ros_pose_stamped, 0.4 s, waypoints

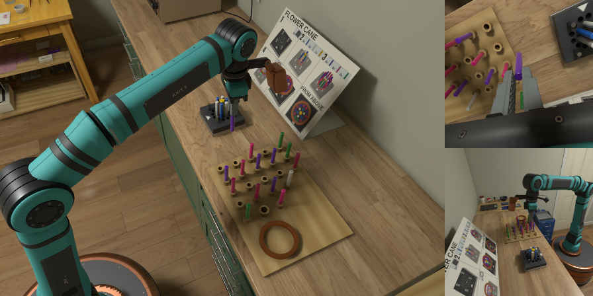R 640 299 210, 0 -1 -100, 0 100 -1, 11. Camera 444 -363 861, 15 62 -77, 97 -24 0
pose: {position: {x: 0.6404, y: 0.2986, z: 0.2100}, orientation: {x: 0.000, y: -1.000, z: 0.003, w: 0.001}}
gripper: {position: 0.0107}

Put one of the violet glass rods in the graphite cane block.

pose: {position: {x: 0.6455, y: 0.4258, z: 0.2018}, orientation: {x: 0.000, y: -1.000, z: -0.001, w: 0.000}}
gripper: {position: 0.0000}
